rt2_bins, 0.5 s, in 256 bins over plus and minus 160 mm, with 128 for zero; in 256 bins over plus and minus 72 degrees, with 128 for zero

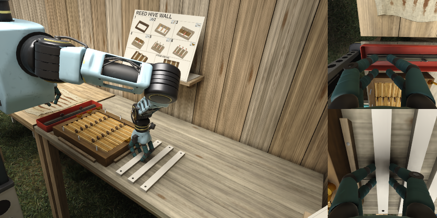R 383 -257 15, 0 0 -100, 4 -100 0, 25, tips 19 -20 131, 19 21 131, -19 21 131, -19 -20 131. L 295 299 125, 0 0 -100, 100 2 0, 16, tips 19 16 131, 19 -16 131, -19 -16 131, -19 16 131. Base. Camera -219 -768 633, 74 50 -44, 59 -81 7

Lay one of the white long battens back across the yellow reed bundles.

0 128 128 140 128 128 128 235 128 132 125 128 121 123 128 122 123 128 135 123 128 128 128 128 128 128 217 128 128 128 128 128 128 128 128 128 128 128 128 128 128 128
